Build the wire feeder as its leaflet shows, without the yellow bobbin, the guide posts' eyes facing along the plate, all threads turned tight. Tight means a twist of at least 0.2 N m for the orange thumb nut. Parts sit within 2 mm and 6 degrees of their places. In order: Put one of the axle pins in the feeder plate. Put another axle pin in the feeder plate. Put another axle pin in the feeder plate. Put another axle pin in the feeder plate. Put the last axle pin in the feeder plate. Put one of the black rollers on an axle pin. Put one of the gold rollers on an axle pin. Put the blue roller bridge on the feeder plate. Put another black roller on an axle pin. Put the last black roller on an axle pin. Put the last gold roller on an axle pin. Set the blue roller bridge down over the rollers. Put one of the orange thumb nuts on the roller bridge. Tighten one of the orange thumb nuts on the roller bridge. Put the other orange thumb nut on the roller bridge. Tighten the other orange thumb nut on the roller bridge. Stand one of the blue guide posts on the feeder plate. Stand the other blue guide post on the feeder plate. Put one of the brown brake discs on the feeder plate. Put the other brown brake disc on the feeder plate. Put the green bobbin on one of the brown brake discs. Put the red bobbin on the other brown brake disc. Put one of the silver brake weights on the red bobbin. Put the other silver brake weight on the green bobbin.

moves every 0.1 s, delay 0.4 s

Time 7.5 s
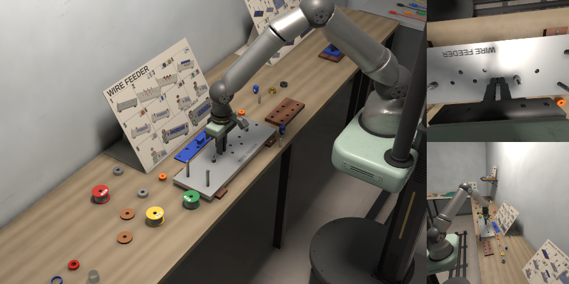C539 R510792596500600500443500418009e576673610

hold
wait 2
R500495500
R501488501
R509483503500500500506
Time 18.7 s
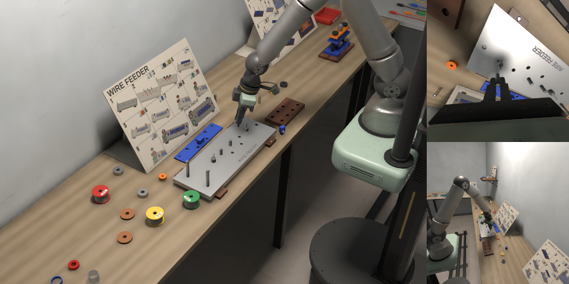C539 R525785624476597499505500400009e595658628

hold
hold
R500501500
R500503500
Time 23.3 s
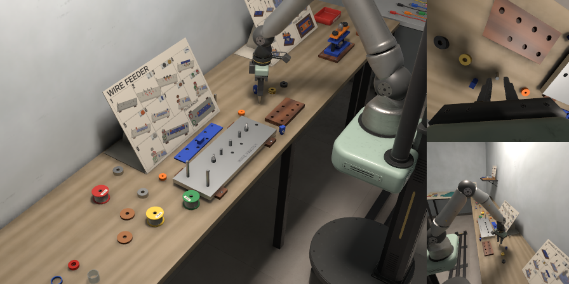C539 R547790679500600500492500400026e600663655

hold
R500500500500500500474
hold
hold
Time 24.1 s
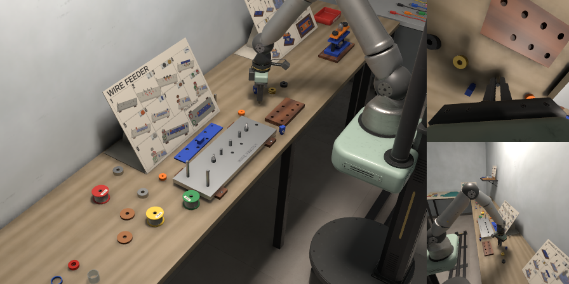C539 R547796679500600500492500400009e598665657

R499480497
R496471484
R492470470
R488477458
R486487451
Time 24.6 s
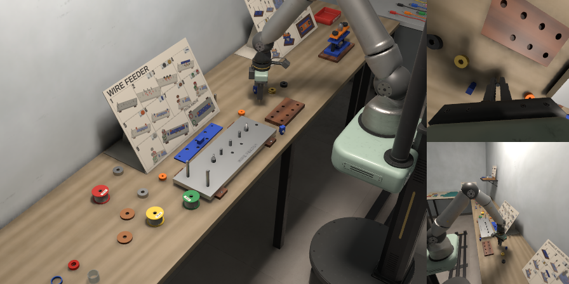C539 R547791678500600500492500400009e600663655

R486493448
R486493447
R486493447
R485494448
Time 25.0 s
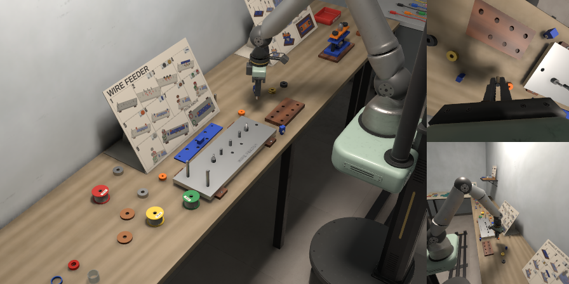C539 R542782662500600500492500400009e602657644

R485494448
R485494448
R486495449
R487499453
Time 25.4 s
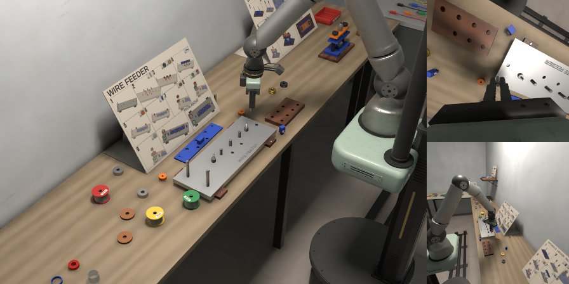C539 R536779638500600500492500400009e600656634

R490511463
R493522475
R496525487
R498521495
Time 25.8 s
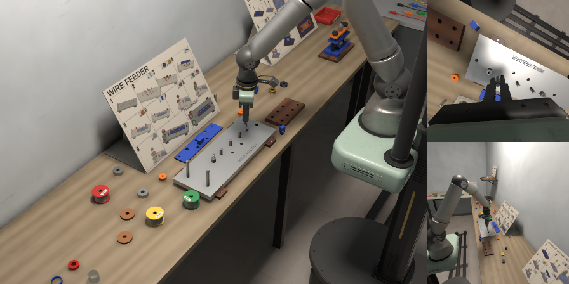C539 R529777616500600500492500400009e596657626

R500512499
hold
hold
hold
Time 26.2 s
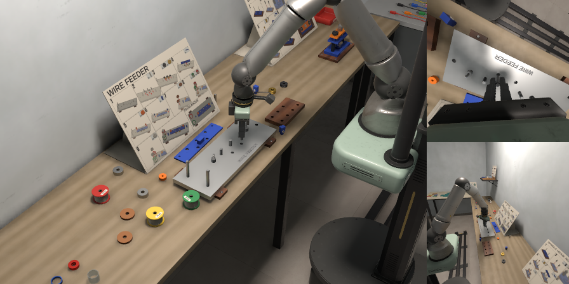C539 R527786609500600500492500400009e588662623

hold
R500502500
R500504500
R500505500
R500505500
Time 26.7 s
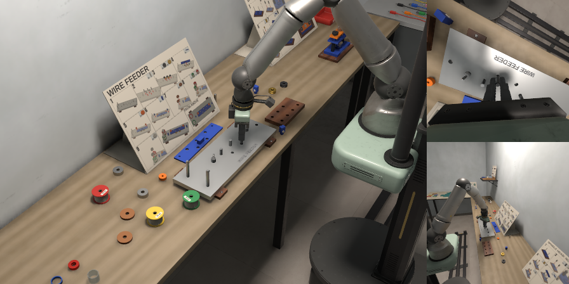C539 R527787609500600500492500400009e588663623

R500505500
R500505500
R500505500
R500505500
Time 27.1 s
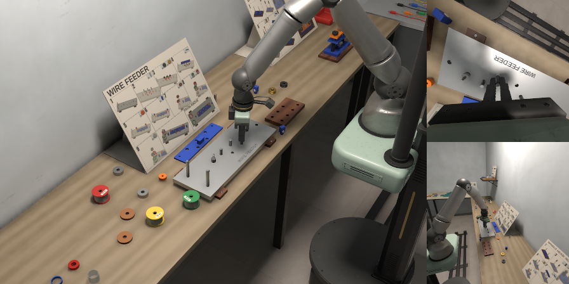C539 R527789609500600500492500400009e586663623

hold
hold
R500500500500501500511
hold
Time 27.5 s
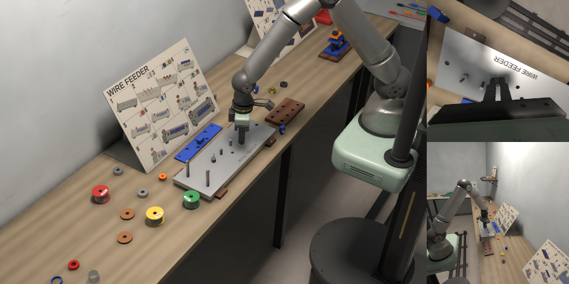C539 R527791609500600500492500400009e585665623

hold
hold
R499499500
R499492500
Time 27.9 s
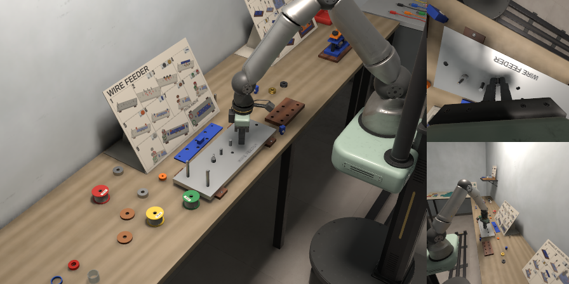C539 R527792609500600500491500400020e585665622

R499483503500499500506
R496476515500498501500
R492475528500498502500
R488483539500497504500
R485493545500495505500
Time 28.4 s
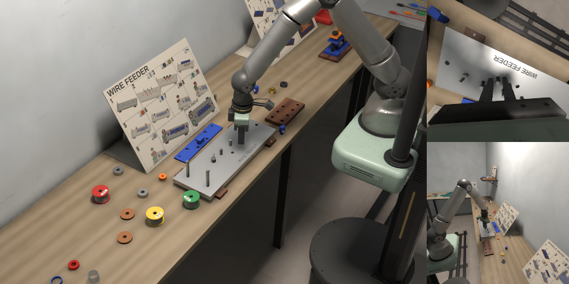C539 R527788610500600500492500400026e587663623

R484499549500494505500
R485500549500494505500
R485500549500495505500
R485500548500495505500
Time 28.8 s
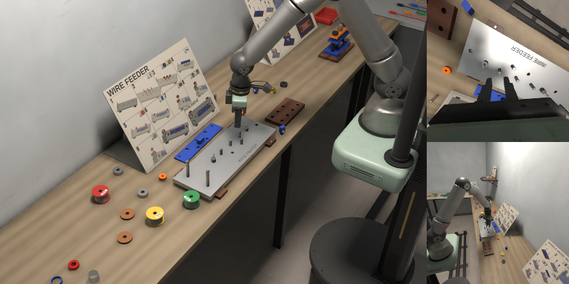C539 R522781625495600500497500400026e592660630

R484500548500495505500
R484500549500495505500
R484500549500495505500
R485500547500495505500
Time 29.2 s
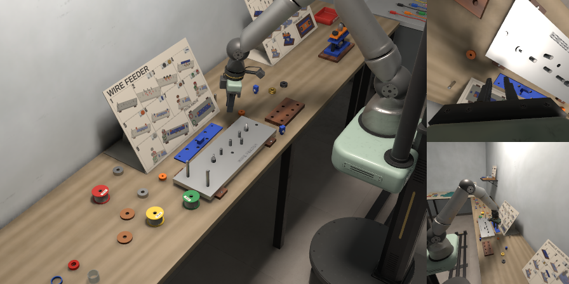C539 R516781647487599499506500400026e592663642

R487502543500495505500
R489506537499496504500
R492511524499498503500
R496513512
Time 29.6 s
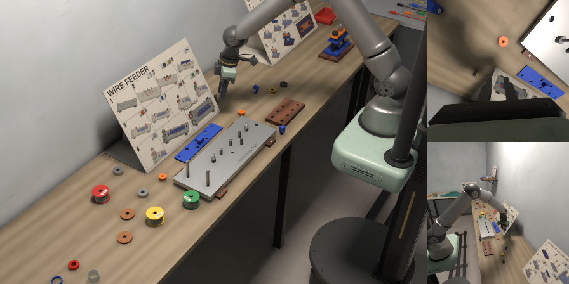C539 R509780668480598497514500401026e592669655

R498509504
R499503502501500500500
R500500500
hold
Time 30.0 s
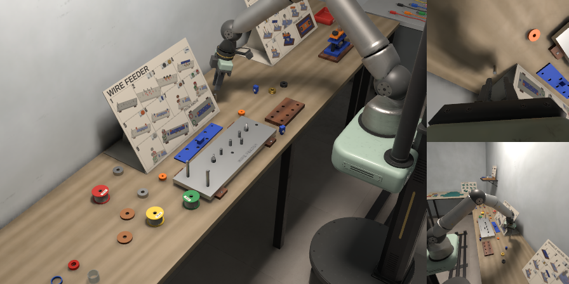C539 R506785680477597495518499402026e591675663

R500501500
R499508501
R498515502
R498520502
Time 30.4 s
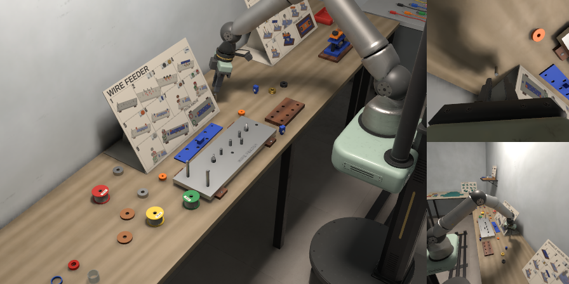C539 R506785680477597496518500402026e590675663

R499520501
R500515500
R500507500
hold
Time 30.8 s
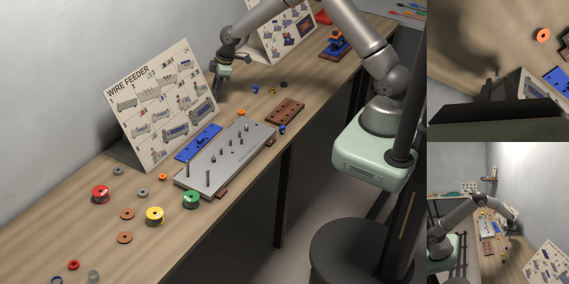C539 R505791681477597496518500402026e588679665

hold
R500500500500500500474
hold
hold
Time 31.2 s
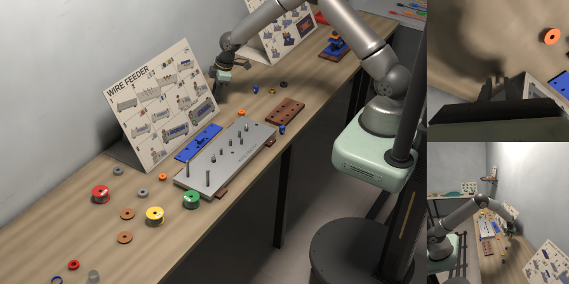C539 R505795681477597496518500402026e586681665

hold
hold
hold
R500490500
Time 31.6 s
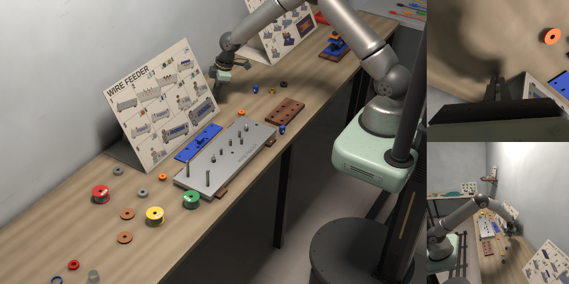C539 R505795681477597496518500402009e586681665

R501479499
R502465493
R503459484
R505468468
R508484453
R509495446
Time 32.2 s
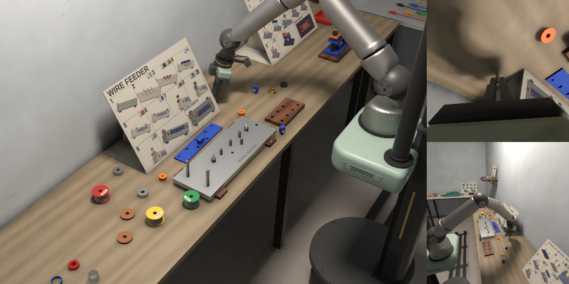C539 R505789680477597496518500402009e590676663

R510499445
R510500446
R510500446
R510500445
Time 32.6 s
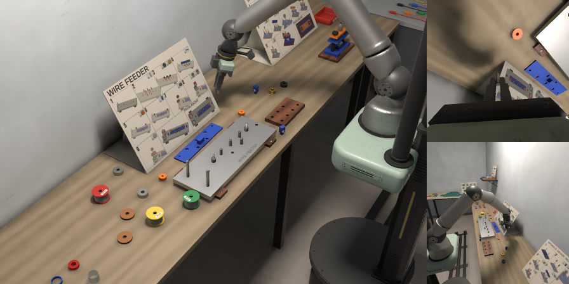C539 R508777665476597496518501402009e594666652

R510500445
R510500446
R510500446
R509500446
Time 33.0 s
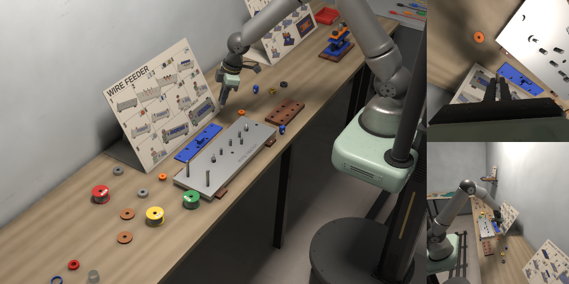C539 R512777640476597496518501402009e594661639

R509502447
R508509456
R506516466
R503521481499500500500
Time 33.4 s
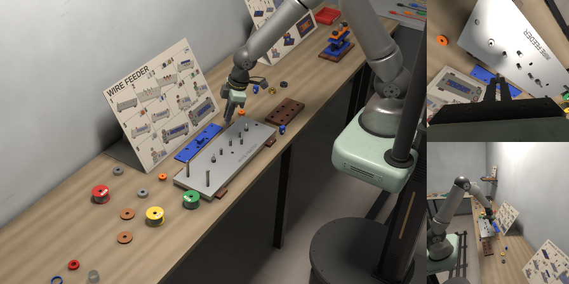C539 R516777616477597496518500402009e595658626

R502520492
R501512498
R500504499
hold
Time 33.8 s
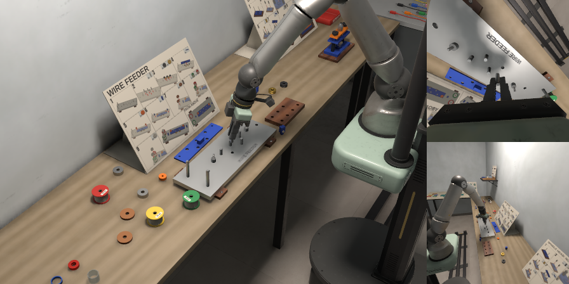C539 R519782598477597496518500402009e591660618

R500500501
hold
R500502500
R499504500
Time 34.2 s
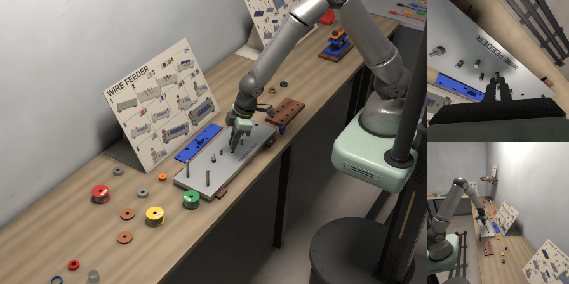C539 R519787597477597496518500402009e589661617

R499505500
R500505501
R500505501
R500505500
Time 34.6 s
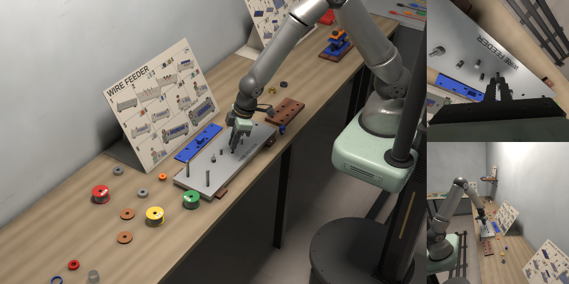C539 R519788598477597496518500402009e589662617

R500505500
R500504500
R500503500
hold
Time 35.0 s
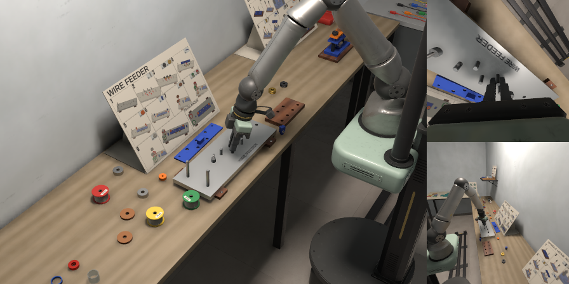C539 R519790598477597495518500402009e587663617

hold
R500500500500500500511
hold
hold
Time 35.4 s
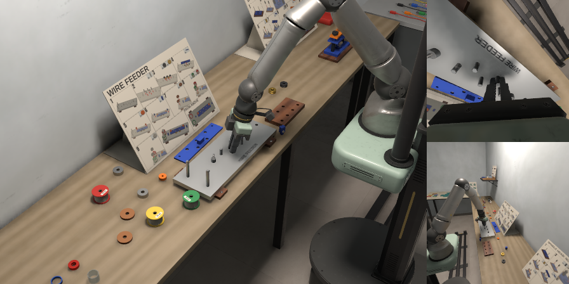C539 R519791598477597495518500402009e586663616

hold
R500496501
R501487502
R505480511501500500526
R512478526501501499500
